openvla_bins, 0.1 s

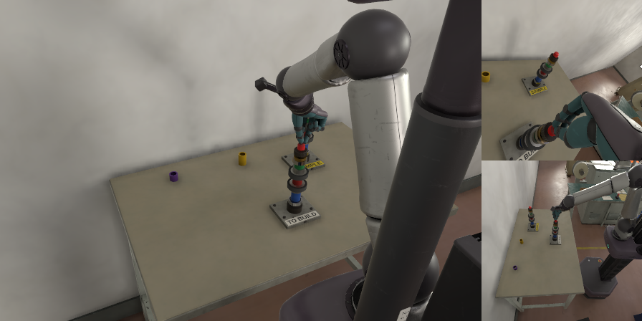R 168 -60 1108, -1 82 57, 57 -46 68, 0, tips 16 43 124, 24 51 125, 6 50 125, -10 41 60, -21 41 54. Camera 1605, 1 -82 -57

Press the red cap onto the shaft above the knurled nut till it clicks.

128 128 128 128 128 128 0 128 130 127 128 128 128 128 128 128 127 129 127 128 128 127
